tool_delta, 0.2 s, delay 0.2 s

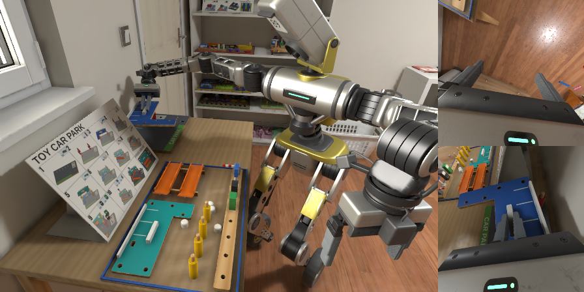R -328 463 1095, 1 59 -80, -100 0 -1, 11. L 244 372 278, 0 100 0, 99 0 11, 110. Base. Camera 613, 1 51 86, 100 -2 0

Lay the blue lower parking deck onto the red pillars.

R478537498485501510489 L500500500 B500500500
